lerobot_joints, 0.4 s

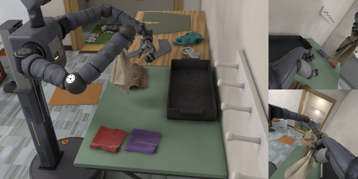R joints 84 30 -53 80 126 -85 -30, 498 -41 407, -28 33 -90, 0 94 34, 0, tips 10 53 119, 23 53 125, 3 59 125, -12 51 122, -27 53 109. L joints 95 49 -122 71 5 58 146, 569 185 220, -46 -78 -43, -85 52 -1, 37, tips 14 -21 125, 21 -73 126, 4 -73 126, -13 -74 122, -27 -75 109. Torso joints 704. Base. Camera 801 -1345 1019, -16 82 -55, 99 15 -6
{"right_j1.pos": 83.8, "right_j2.pos": 29.8, "right_j3.pos": -53.5, "right_j4.pos": 79.8, "right_j5.pos": 126.0, "right_j6.pos": -84.9, "right_j7.pos": -30.3, "right_grip.pos": 0, "right_thumb_x.pos": 10.4, "right_thumb_y.pos": 52.5, "right_thumb_z.pos": 119.0, "right_index_x.pos": 23.0, "right_index_y.pos": 53.5, "right_index_z.pos": 124.8, "right_middle_x.pos": 3.1, "right_middle_y.pos": 58.9, "right_middle_z.pos": 125.4, "right_ring_x.pos": -12.3, "right_ring_y.pos": 51.1, "right_ring_z.pos": 121.8, "right_little_x.pos": -27.1, "right_little_y.pos": 53.2, "right_little_z.pos": 109.4, "left_j1.pos": 95.3, "left_j2.pos": 49.3, "left_j3.pos": -121.7, "left_j4.pos": 71.0, "left_j5.pos": 4.8, "left_j6.pos": 58.4, "left_j7.pos": 145.6, "left_grip.pos": 39, "left_thumb_x.pos": 14.4, "left_thumb_y.pos": -21.1, "left_thumb_z.pos": 124.5, "left_index_x.pos": 20.9, "left_index_y.pos": -73.4, "left_index_z.pos": 125.7, "left_middle_x.pos": 4.0, "left_middle_y.pos": -72.8, "left_middle_z.pos": 125.6, "left_ring_x.pos": -12.9, "left_ring_y.pos": -74.0, "left_ring_z.pos": 121.8, "left_little_x.pos": -27.2, "left_little_y.pos": -75.3, "left_little_z.pos": 109.0, "t1.pos": 704.2, "forward.pos": 0.0, "left.pos": 0.0, "turn_left.pos": 0.0}

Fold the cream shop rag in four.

{"right_j1.pos": 84.0, "right_j2.pos": 28.9, "right_j3.pos": -53.5, "right_j4.pos": 78.4, "right_j5.pos": 126.6, "right_j6.pos": -86.5, "right_j7.pos": -31.8, "right_grip.pos": 0, "right_thumb_x.pos": 19.6, "right_thumb_y.pos": 75.0, "right_thumb_z.pos": 104.9, "right_index_x.pos": 19.5, "right_index_y.pos": 35.7, "right_index_z.pos": 116.1, "right_middle_x.pos": 4.4, "right_middle_y.pos": 47.8, "right_middle_z.pos": 120.1, "right_ring_x.pos": -12.3, "right_ring_y.pos": 51.0, "right_ring_z.pos": 121.8, "right_little_x.pos": -27.1, "right_little_y.pos": 53.1, "right_little_z.pos": 109.4, "left_j1.pos": 95.4, "left_j2.pos": 50.0, "left_j3.pos": -122.0, "left_j4.pos": 72.8, "left_j5.pos": 5.5, "left_j6.pos": 56.5, "left_j7.pos": 146.7, "left_grip.pos": 39, "left_thumb_x.pos": 14.5, "left_thumb_y.pos": -20.8, "left_thumb_z.pos": 124.5, "left_index_x.pos": 20.9, "left_index_y.pos": -73.5, "left_index_z.pos": 125.7, "left_middle_x.pos": 4.1, "left_middle_y.pos": -72.8, "left_middle_z.pos": 125.6, "left_ring_x.pos": -12.8, "left_ring_y.pos": -74.1, "left_ring_z.pos": 121.8, "left_little_x.pos": -27.3, "left_little_y.pos": -75.5, "left_little_z.pos": 109.0, "t1.pos": 705.0, "forward.pos": -0.1, "left.pos": 0.0, "turn_left.pos": 0.0}
